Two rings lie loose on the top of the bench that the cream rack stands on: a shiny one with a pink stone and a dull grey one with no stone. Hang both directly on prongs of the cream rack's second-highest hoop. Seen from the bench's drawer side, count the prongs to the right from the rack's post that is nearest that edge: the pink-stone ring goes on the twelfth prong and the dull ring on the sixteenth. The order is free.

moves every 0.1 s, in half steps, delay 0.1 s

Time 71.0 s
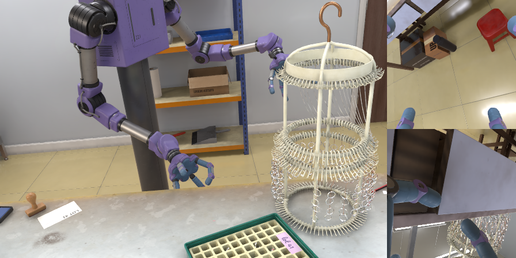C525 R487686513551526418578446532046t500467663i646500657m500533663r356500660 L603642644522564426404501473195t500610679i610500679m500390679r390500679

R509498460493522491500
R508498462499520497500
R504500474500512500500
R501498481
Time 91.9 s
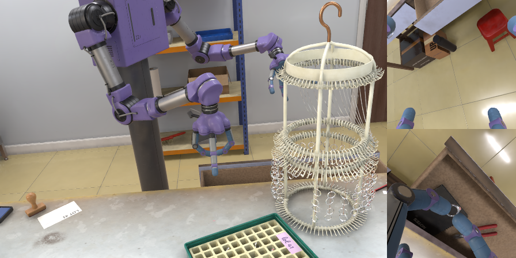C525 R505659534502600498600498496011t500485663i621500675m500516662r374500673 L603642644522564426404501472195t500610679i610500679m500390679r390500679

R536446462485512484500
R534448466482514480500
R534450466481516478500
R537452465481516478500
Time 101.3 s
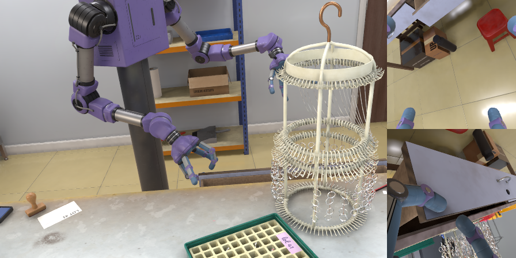C525 R495685535563563455570429498025t500478663i646500657m500522663r354500658 L603642644522564426404501473195t500610679i610500679m500390679r390500679

R500496442476520502500
R501496441477522500500
R501496441478522500500t500499501
R500496442480520503500
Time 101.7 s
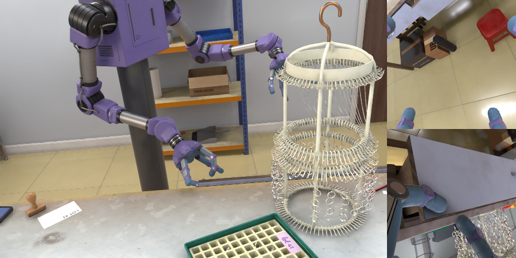C525 R495684524555556438570429498025t500478663i646500657m500522663r354500658 L603642644522564426404501473195t500610679i610500679m500390679r390500679

R499496446480518501500
R501496453483516500500
R501496462487512501500
R502496473490508503500t500498502
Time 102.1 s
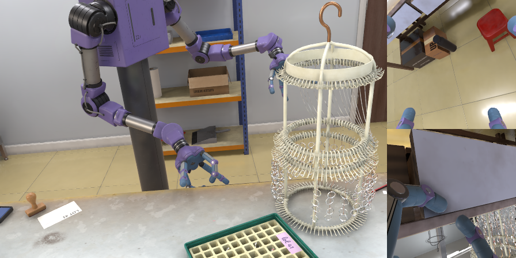C525 R494684513546547425570429498025t500478662i646500657m500522663r354500658 L603642644522564426404501473195t500610679i610500679m500390679r390500679

R501496481493504502500
R500496489496502500500
Rt500498502
hold
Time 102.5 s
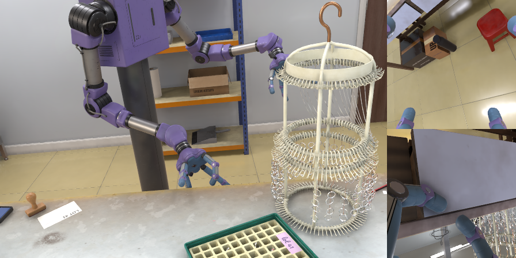C525 R494684512544546423570429498025t500478662i646500657m500522663r354500658 L603642644522564426404501473195t500610679i610500679m500390679r390500679

hold
R501496496t500485502m500512501
R500494500t500482503
R498490506500498500500t500483503m500510501
R498482510500494500500t500489503
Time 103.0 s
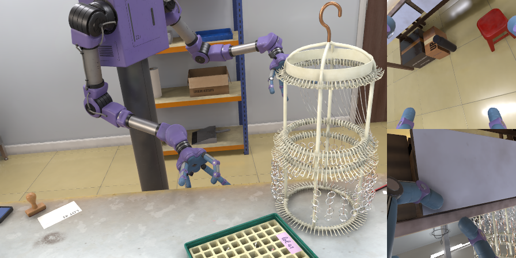C525 R494683512544545423570429499052t500462664i646500657m500533664r354500658 L603642644522564426404501473195t500610679i610500679m500390679r390500679

R498464510500490500500t500496501
R500444506500488500500t500505499 L500500500
R499428502500490500500t500507499
R500420500t500506499
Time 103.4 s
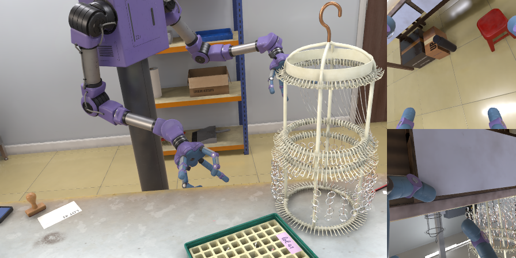C525 R494674514549546426570429503054t500461665i646500657m500535664r354500658 L603642644522564426404501473195t500610679i610500679m500390679r390500679

R500420500
R500426500
R501442498
R501460498
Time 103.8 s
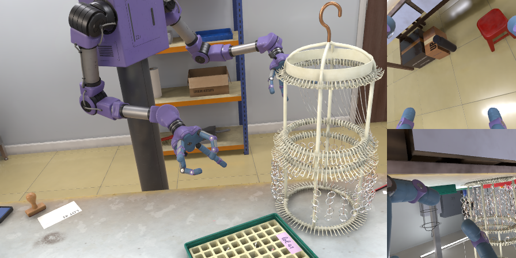C525 R494657514550546427570429504050t500465664i646500657m500535664r354500658 L603642644522564426404501473195t500610679i610500679m500390679r390500679

R501480498
R500492500
hold
hold
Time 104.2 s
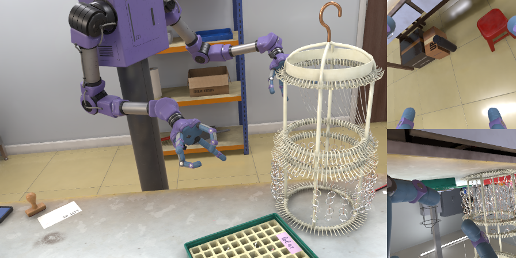C525 R494653514550546427570429504050t500465664i646500657m500535664r354500658 L603642644522564426404501473195t500610679i610500679m500390679r390500679

hold
hold
hold
hold
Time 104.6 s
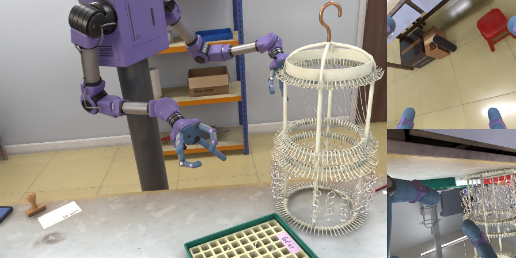C525 R494654514550546427570429504050t500465664i646500657m500535664r354500658 L603642644522564426404501473195t500610679i610500679m500390679r390500679

hold
hold
hold
hold
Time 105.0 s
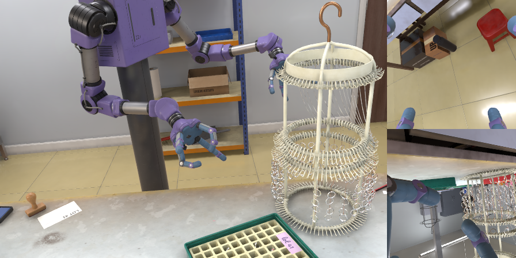C525 R494654514550546427570429504050t500465664i646500657m500535664r354500658 L603642644522564426404501473195t500610679i610500679m500390679r390500679

done
